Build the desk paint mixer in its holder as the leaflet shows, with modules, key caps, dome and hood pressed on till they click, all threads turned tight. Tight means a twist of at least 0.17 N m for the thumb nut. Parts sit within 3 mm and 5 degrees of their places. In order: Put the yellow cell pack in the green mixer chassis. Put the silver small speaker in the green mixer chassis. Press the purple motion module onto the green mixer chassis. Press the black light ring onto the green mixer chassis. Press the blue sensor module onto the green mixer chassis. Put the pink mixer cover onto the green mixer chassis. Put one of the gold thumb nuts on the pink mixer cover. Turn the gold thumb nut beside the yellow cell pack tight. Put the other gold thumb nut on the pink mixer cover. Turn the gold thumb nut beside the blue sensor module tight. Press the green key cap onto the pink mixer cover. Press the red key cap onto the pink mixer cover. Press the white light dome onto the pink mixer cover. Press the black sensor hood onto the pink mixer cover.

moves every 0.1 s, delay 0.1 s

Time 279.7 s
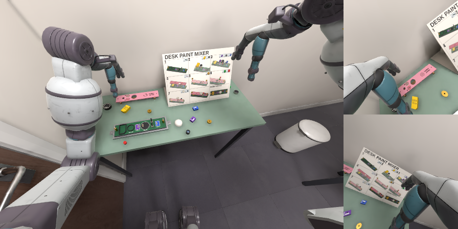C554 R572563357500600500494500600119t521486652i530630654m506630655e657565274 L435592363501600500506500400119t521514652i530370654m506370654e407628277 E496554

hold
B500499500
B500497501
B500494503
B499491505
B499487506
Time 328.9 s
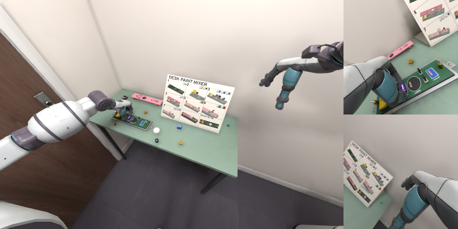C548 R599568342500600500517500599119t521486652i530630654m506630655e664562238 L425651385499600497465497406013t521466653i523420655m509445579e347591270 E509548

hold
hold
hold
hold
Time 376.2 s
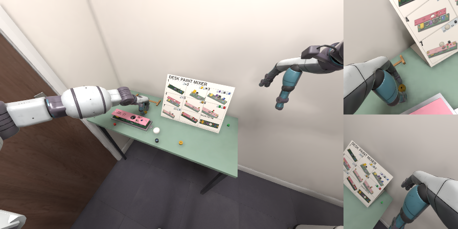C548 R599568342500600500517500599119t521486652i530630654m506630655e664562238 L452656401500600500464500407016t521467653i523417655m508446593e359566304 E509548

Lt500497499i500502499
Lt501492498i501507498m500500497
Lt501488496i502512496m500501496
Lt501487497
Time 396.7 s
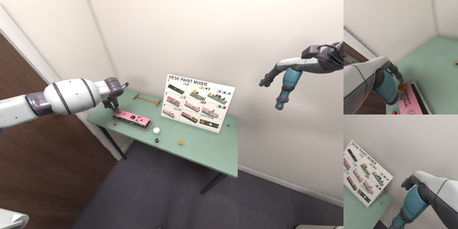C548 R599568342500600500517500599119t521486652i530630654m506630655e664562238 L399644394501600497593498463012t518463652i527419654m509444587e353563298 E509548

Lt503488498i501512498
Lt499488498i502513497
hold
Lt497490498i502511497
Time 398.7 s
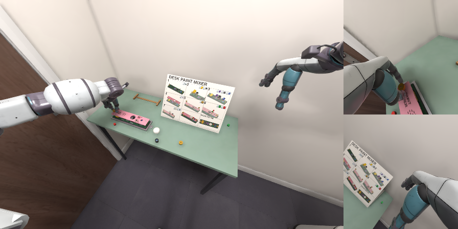C548 R599568342500600500517500599119t521486652i530630654m506630655e664562238 L399644394501600497593498463012t521464652i525418654m509444587e353563298 E509548

Lt502488498i502513498
Lt499490498
Lt498490498
Lt497490498i503511497
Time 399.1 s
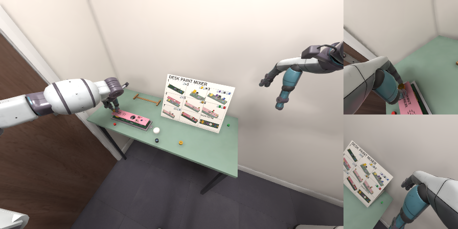C548 R599568342500600500517500599119t521486652i530630654m506630655e664562238 L399644394501600497593498463006t523460652i524422654m509444587e353563298 E509548

Lt496489498i505512497
Lt495488498i506512497
Lt495486497i505513496
Lt496485497i504514496
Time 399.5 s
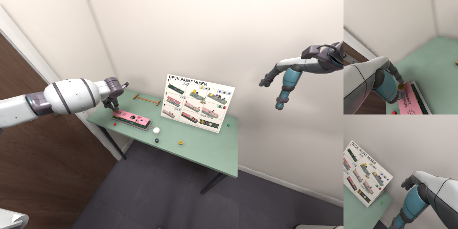C548 R599568342500600500517500599119t521486652i530630654m506630655e664562238 L399644394501600497593498463006t519460653i528423655m509444587e353563298 E509548

Lt498485498i503514497
Li501513497
Lt496497500i503502500
Lt495500500i504498500
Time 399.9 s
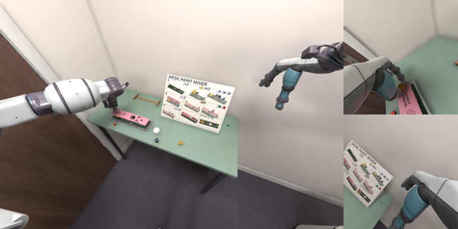C548 R599568342500600500517500599119t521486652i530630654m506630655e664562238 L400644394501600497593498463000t509454653i537429654m509444587e353563298 E509548

Lt496502500i503497500
Lt502505500i499494500
Lt509508500i491492500
Lt516509500i486492500
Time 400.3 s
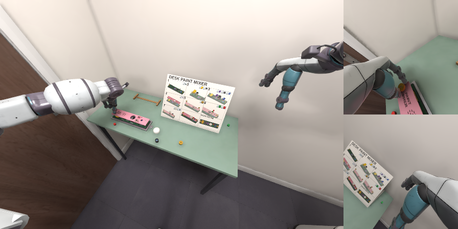C548 R599568342500600500517500599119t521486652i530630654m506630655e664562238 L399644394501600497593498463000t505456653i540427654m509444587e353563298 E509548

Lt515507500i486494500
Lt510500499i492501499
Lt504493498i497508499
Lt502488497i501512498
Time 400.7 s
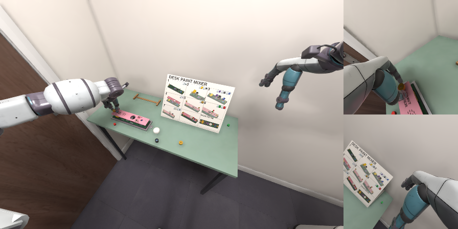C548 R599568342500600500517500599119t521486652i530630654m506630655e664562238 L399644394501600497593498463012t522464653i524419654m509444587e353563298 E509548

Lt499489498i502512498
Lt498490498
Lt497490498i503511497
Lt496489497i504512496
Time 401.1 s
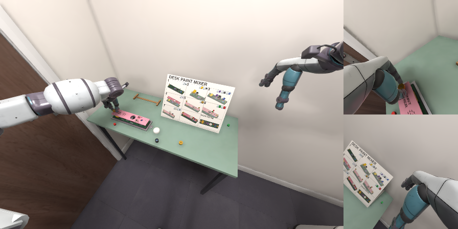C548 R599568342500600500517500599119t521486652i530630654m506630655e664562238 L399644394501600497593498463007t522460652i524422655m509444587e353563298 E509548

Lt496488497i505513496
Lt496487498i505513497
Lt497486498i505513497
Lt498486498i503513497
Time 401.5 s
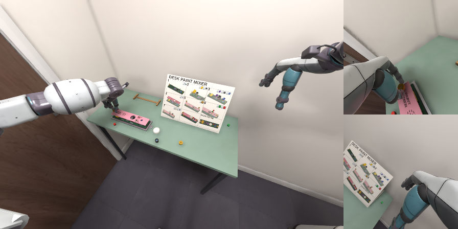C548 R599568342500600500517500599119t521486652i530630654m506630655e664562238 L399644394501600497593498463004t515459652i530424654m509444587e353563298 E509548

Lt500486498i502513497
Lt497496500i503503500
Lt496499500i504500500
Lt495501500i504498500
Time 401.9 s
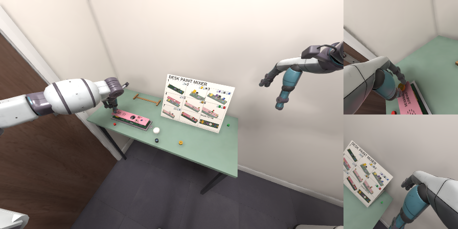C548 R599568342500600500517500599119t521486652i530630654m506630655e664562238 L399644394501600497593498463000t508454653i537429655m509444587e353563298 E509548

Lt499503499i501496499
Lt506507500i495493500
Lt514509500i487491500
Lt517508500i485493500
